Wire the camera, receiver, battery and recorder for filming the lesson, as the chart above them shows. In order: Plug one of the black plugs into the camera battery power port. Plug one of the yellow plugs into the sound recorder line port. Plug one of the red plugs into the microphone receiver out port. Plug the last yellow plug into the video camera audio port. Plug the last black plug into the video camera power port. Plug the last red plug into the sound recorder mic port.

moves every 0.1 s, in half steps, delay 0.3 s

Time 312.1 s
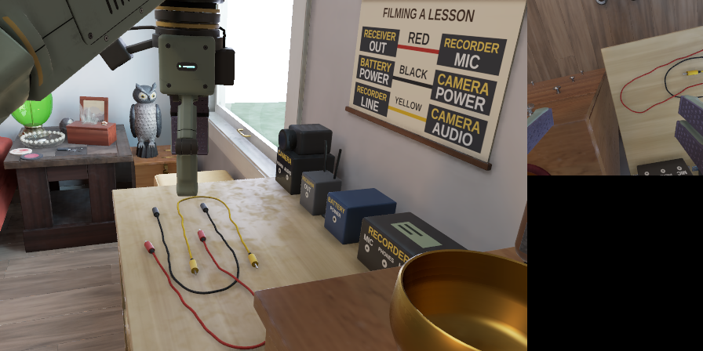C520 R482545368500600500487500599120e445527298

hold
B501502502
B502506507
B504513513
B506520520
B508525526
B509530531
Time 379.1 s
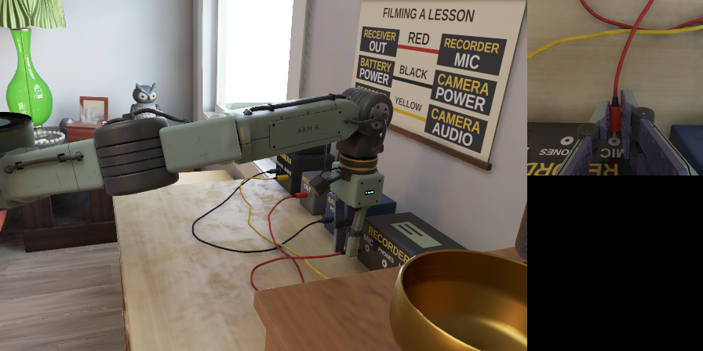C520 R545598429502600501465500594012e462548390

R514502505
R514502505
R514502505
R514502505
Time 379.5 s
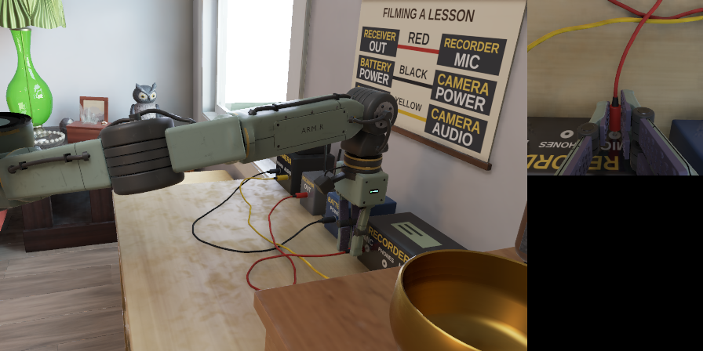C520 R547598429502600501464500593012e464549392

R515502506
R514502505
hold
hold
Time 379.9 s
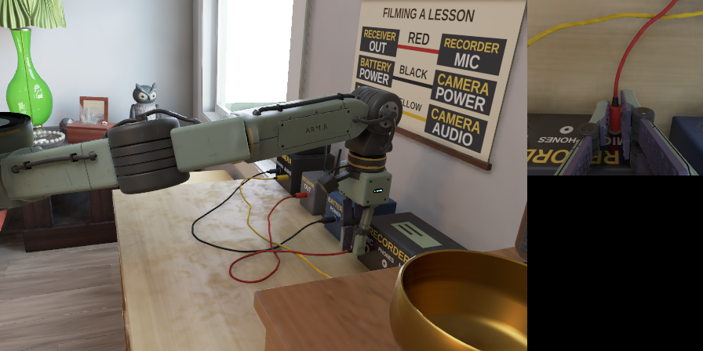C520 R548598430501600501464500593012e465549395

hold
R503504500
R497504500
R496502498
hold
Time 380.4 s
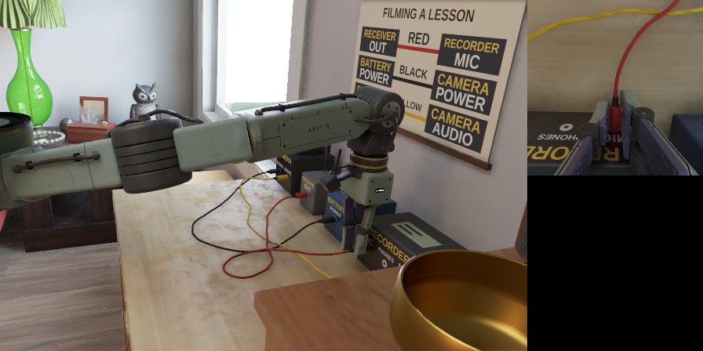C520 R549598430501600501464500593012e466550395

hold
R499502498500500500510
R500502500
hold
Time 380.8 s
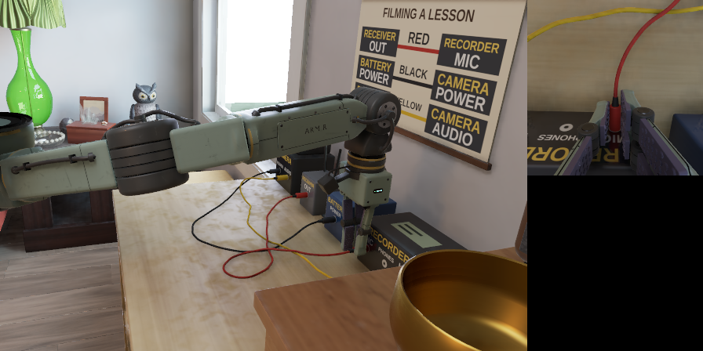C520 R549598430503600501464500593012e465549393

hold
hold
hold
hold
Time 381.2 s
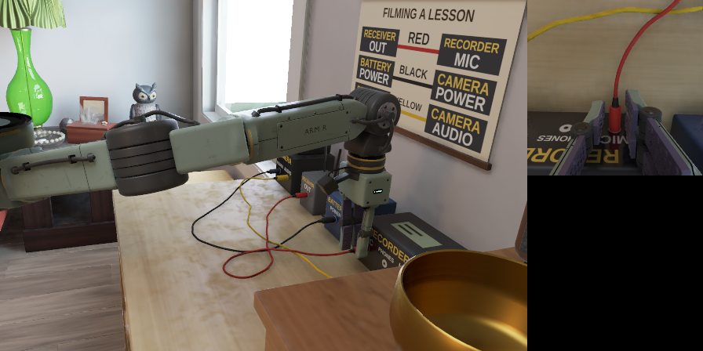C520 R549598430503600501464500593022e465549393

R496494498e496490498
R489488496e490484493
R475476491
R462468486
R447460483
R435454482501500502540
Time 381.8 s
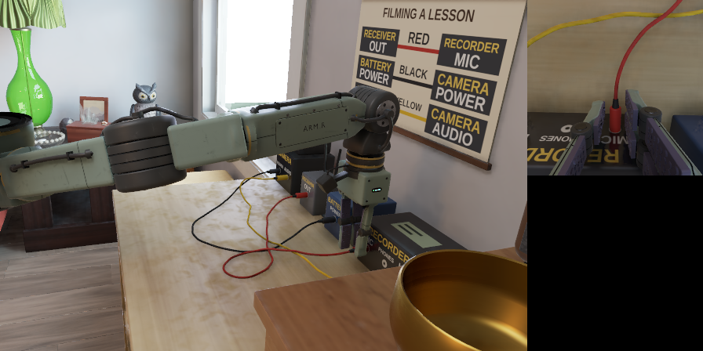C520 R548597430503600501464500593022e464548393

R424452483500500503540
R419454487500500503540e452486451
R417452493501500502540e451490452
R416452496501500502540e459502456
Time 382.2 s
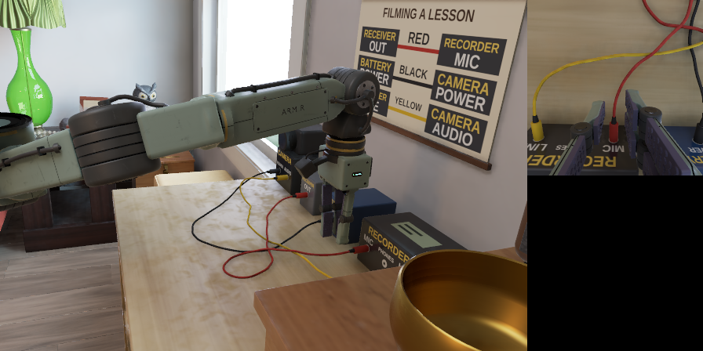C520 R537589426504600501465500593023e455542384

R423456499500500503534e464502467
R433462498e472504474
R452472499e481504482
R469484499
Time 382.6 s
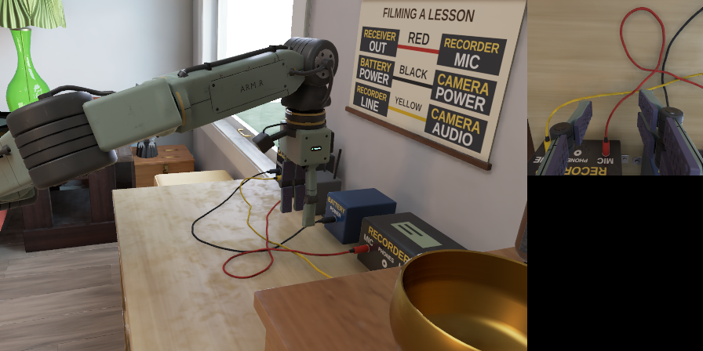C520 R519578424504600501465500593054e444540373

R486494501
hold
hold
hold
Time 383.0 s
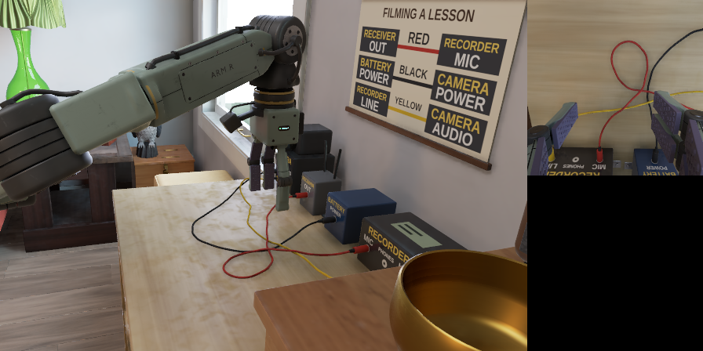C520 R507572424503600501465500594080e439540369

hold
hold
hold
hold
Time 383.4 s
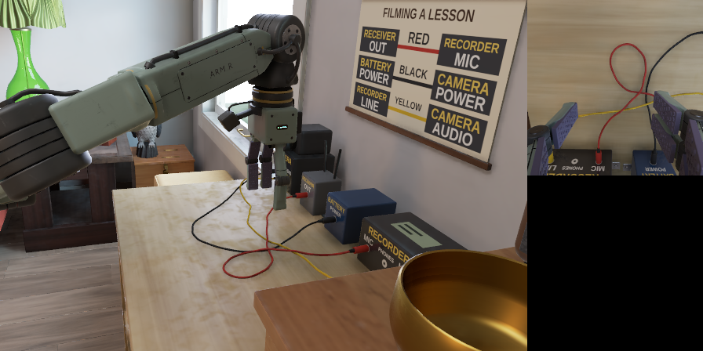C520 R507572424503600501465500594080e439540369

hold
hold
hold
hold
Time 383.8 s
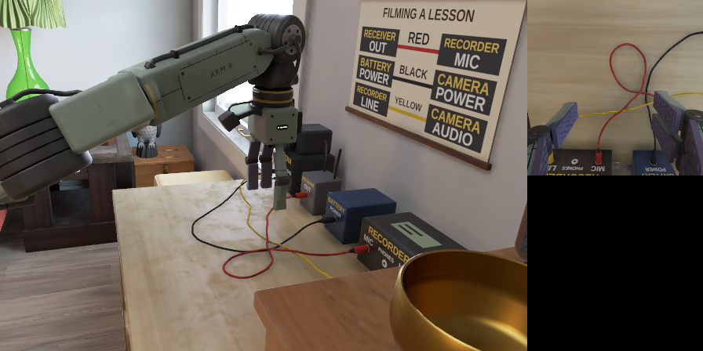C520 R507572424503600501465500594080e439540369

hold
hold
hold
hold
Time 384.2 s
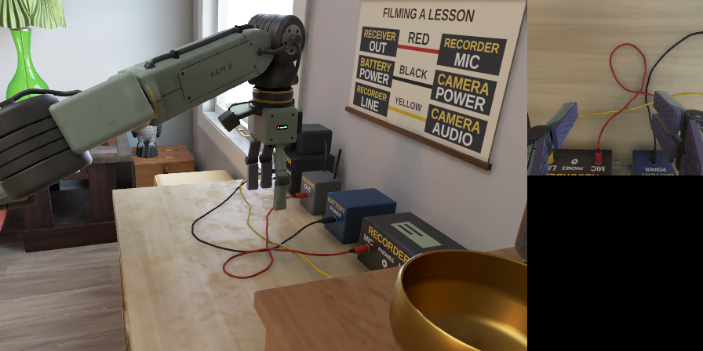C520 R507572424503600501465500594080e439540369

done
